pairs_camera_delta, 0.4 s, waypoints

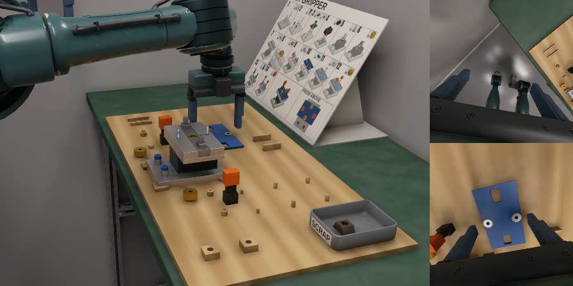R 2 -39 1197, -2 92 40, 94 -12 31, 90. L -368 -299 1247, -1 92 40, 82 24 -52, 110. Base. Camera 484, 1 -92 -40

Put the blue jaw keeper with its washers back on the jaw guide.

R: position x=+1 y=+16 z=+7 rotation rx=+0.1 ry=+0.0 rz=-0.1 | base forward=+0 left=+0 turn_left=+0.0
